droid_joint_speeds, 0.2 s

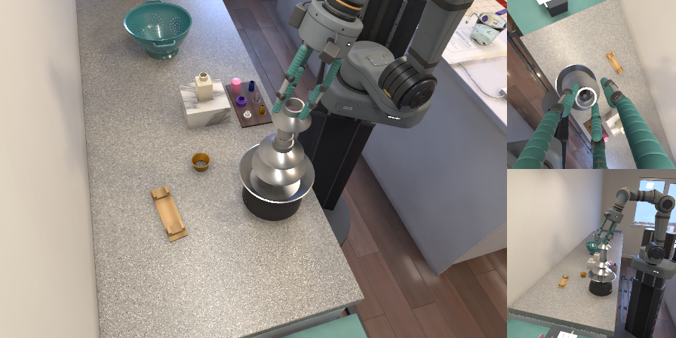R joints -31 86 -6 96 -21 84 55, 401 -183 380, 24 -24 -94, 67 -66 34, 52. Torso joints 865. Base. Camera 978 -176 912, -60 -7 -80, -21 97 8

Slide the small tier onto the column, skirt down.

[-0.01, 0.02, -0.02, 0.04, 0.02, -0.03, -0.01, 0.61, 0.000, 0.000, 0.000, 0.00]
